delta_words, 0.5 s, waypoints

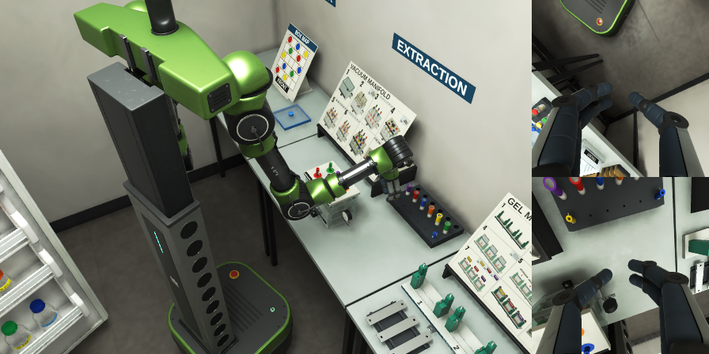R 338 1176 1058, 12 98 -14, 26 -17 -95, 22, tips 0 -20 146, 12 19 146, -12 19 147. L -495 1202 1508, 13 99 -4, -95 14 27, 22, tips 0 20 146, 12 -19 146, -12 -18 146. Base. Camera 2148, -5 71 70, 100 7 0

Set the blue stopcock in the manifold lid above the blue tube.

R right 145 down 65 near 76 tipnear 1 ccw 36 tipright 6 open 1t500500500i500500500m500500500 L right 0 close 1t500500500i500500500m500500500 B500500500
